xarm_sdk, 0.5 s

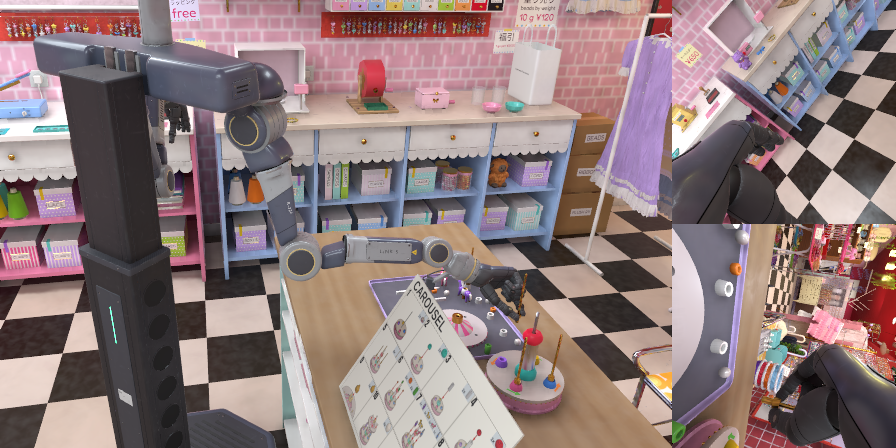R 340 -741 100, -23 -80 -55, 96 -27 0, 2, tips 16 35 124, 16 58 125, 7 44 66, -10 42 59, -21 41 54. L 410 369 289, 0 0 -100, -92 -39 1, 96, tips 15 12 123, 21 -106 124, 4 -106 125, -13 -107 122, -28 -104 102. Base. Camera -823 -962 858, 77 47 -44, 53 -85 3
right.set_servo_cartesian([340.3, -740.6, 100.3, -179.8, 56.5, 74.2])
right.set_gripper_position(14)
right.move_thumb(15.6, 34.6, 124.1)
right.move_index(16.0, 58.4, 124.9)
right.move_middle(6.7, 44.0, 66.2)
right.move_ring(-10.2, 41.9, 59.1)
right.move_little(-21.4, 40.6, 53.6)
left.set_servo_cartesian([410.2, 368.5, 289.3, 179.7, -0.1, -66.9])
left.set_gripper_position(850)
left.move_thumb(15.0, 12.0, 123.1)
left.move_index(21.1, -105.7, 124.2)
left.move_middle(4.0, -106.2, 125.3)
left.move_ring(-12.6, -106.9, 121.5)
left.move_little(-28.2, -104.4, 102.2)
base.move(0.0, 0.0, 0.0)

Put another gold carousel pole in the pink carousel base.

right.set_servo_cartesian([281.5, -796.9, 94.2, -180.1, 56.6, 66.6])
right.set_gripper_position(0)
right.move_thumb(16.2, 39.3, 122.9)
right.move_index(16.6, 54.7, 123.8)
right.move_middle(6.6, 43.9, 66.0)
right.move_ring(-10.5, 42.3, 59.1)
right.move_little(-20.7, 40.3, 53.8)
base.move(0.1, 0.1, 0.0)
